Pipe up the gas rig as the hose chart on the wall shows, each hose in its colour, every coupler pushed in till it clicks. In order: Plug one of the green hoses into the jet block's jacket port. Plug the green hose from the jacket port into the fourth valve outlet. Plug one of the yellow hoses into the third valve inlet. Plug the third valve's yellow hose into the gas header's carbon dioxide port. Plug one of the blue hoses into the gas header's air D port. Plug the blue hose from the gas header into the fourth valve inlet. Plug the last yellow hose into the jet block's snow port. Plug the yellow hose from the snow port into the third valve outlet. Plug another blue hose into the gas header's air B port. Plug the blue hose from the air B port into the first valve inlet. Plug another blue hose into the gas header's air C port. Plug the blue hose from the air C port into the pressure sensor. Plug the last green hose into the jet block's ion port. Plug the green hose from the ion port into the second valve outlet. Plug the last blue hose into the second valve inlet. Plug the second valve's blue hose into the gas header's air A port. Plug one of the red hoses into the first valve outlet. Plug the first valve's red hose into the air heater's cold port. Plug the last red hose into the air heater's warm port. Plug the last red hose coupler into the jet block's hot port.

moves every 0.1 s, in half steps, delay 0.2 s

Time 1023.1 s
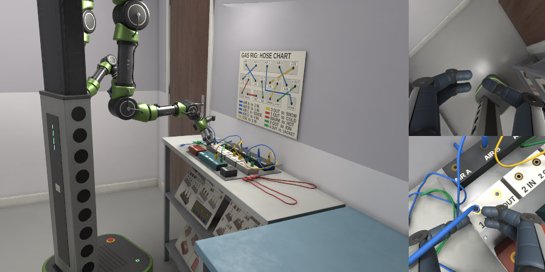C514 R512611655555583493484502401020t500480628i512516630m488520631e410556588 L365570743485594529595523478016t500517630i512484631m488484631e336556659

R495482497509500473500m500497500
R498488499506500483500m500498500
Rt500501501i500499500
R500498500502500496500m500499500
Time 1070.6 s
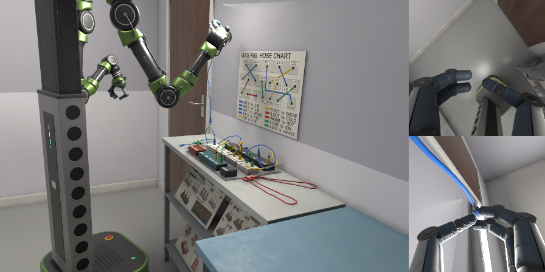C514 R513460684478450584416466458000t500491629i512511632m488499629e455546614 L363570750484594531594524475016t500517630i512484631m488484630e330556667

R513498480 B498502507
R507498486 B499501504
R503498490
hold
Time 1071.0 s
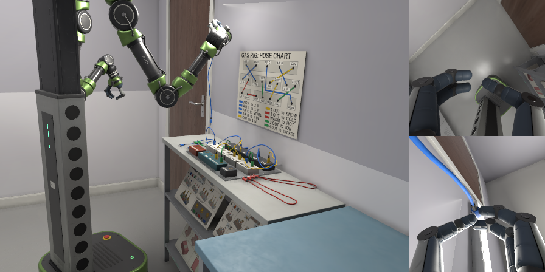C514 R513460684478450584416466458000t500491629i512511632m488499629e455546614 L358570750484594531594524477016t500517630i512484631m488484630e327556666

hold
hold
hold
hold
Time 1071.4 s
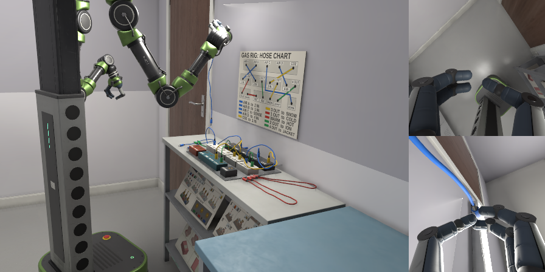C514 R514460683478450584416466458000t500491629i512511632m488499629e455546614 L358570750483594531594524477016t500517630i512484631m488484630e327556666

R492500521
R488504541
R485506560
R483508568
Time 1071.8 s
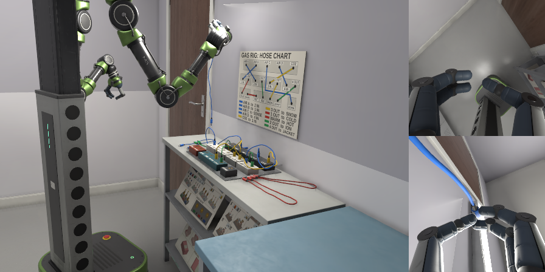C514 R513460685479450584416466458000t500491629i512511632m488499629e455546615 L358570750483594531594524477016t500517630i512484631m488484630e327556666

R482508570
R482508567
R482506565
R482506565
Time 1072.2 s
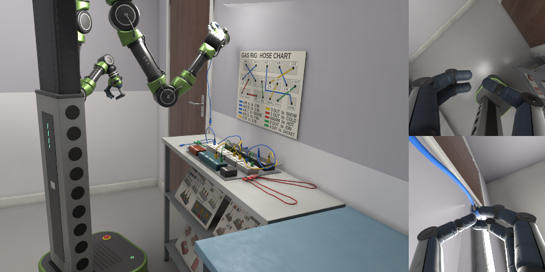C514 R511462697478450584416466458000t500491629i512511632m488499629e453546620 L358570750483594531594524477016t500517630i512484631m488484630e327556666

R484506566
R483508568
R484508566
R484508566
